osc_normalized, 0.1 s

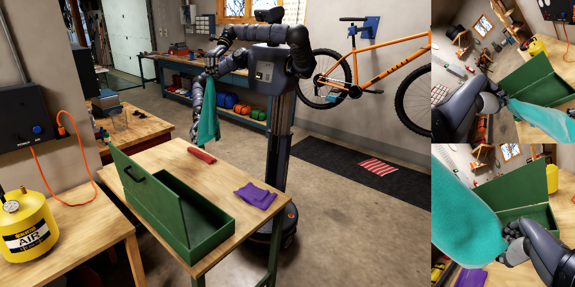R 556 -56 277, 3 87 -50, 100 -4 0, 32, tips 15 23 124, 21 70 125, 4 70 125, -13 71 122, -27 73 109. L 567 33 652, 20 7 -98, -97 -9 -20, 0, tips 15 -47 123, 24 -55 127, 3 -45 124, -12 -47 122, -28 -49 109. Base. Camera 1371 953 926, -59 -66 -46, -74 68 -2

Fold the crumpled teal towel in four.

[-0.024, -0.050, 0.012, 0.029, -0.012, -0.022, 0.26, 0.000, 0.000, 0.000, 0.000, 0.000, 0.000, 0.000, 0.000, 0.000, 0.000, 0.000, 0.000, 0.000, 0.000, 0.000, 0.002, -0.008, 0.007, -0.010, 0.011, 0.028, 1.00, 0.000, 0.000, 0.000, 0.000, 0.000, 0.000, 0.000, 0.000, 0.000, 0.000, 0.000, 0.000, 0.000, 0.000, 0.000, 0.000, 0.000, 0.000]
